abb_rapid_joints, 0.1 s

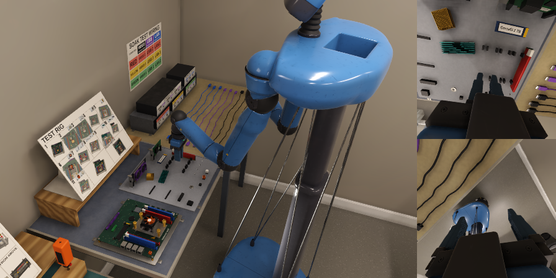R joints 35 0 114 0 -113 -18, 360 -411 96, 0 0 -100, -29 -96 0, 94. L joints -11 12 94 0 -107 26, 499 131 76, -1 0 -100, 24 -97 -1, 19. Torso joints 831. Base. Camera -344 1247 1178, 42 -70 -58, -83 -55 5
T_ROB_R: MoveAbsJ [35.1,-0.3,113.8,0.2,-113.4,-18.0], vmax, fine, tool0;
T_ROB_R: g_MoveTo 94.0;
T_ROB_L: MoveAbsJ [-11.5,12.5,94.3,-0.1,-107.3,25.5], vmax, fine, tool0;
T_ROB_L: g_MoveTo 18.8;
Set_torso [831.4];
Set_base [0.0,0.0,0.0];

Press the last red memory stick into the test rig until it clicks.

T_ROB_L: MoveAbsJ [-16.4,17.0,87.6,0.2,-104.8,30.6], vmax, fine, tool0;
Set_base [0.0,-0.1,0.0];
